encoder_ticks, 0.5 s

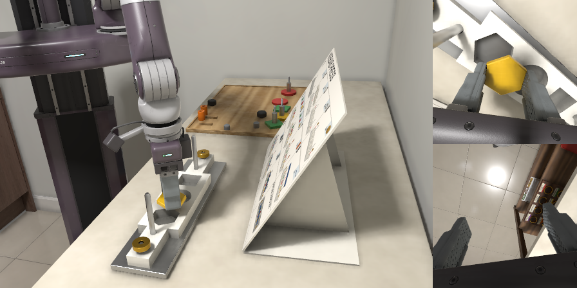R joints -16 -4 23 119 0 42 16, 333 -110 310, 0 0 -100, 0 100 0, 94. L joints 6 56 21 73 0 31 85, 519 239 65, -1 0 -100, -100 -1 1, 48. Torso joints 843. Base. Camera 1166 206 465, -89 17 -42, 22 97 -6
1863,2004,2314,3397,2046,2525,2235,94,2119,2689,2283,2877,2045,2395,3010,48,843,0,0,2048

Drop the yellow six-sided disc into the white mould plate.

1863,2004,2314,3398,2047,2525,2234,94,2091,2733,2263,2827,2051,2417,3045,38,843,0,0,2048
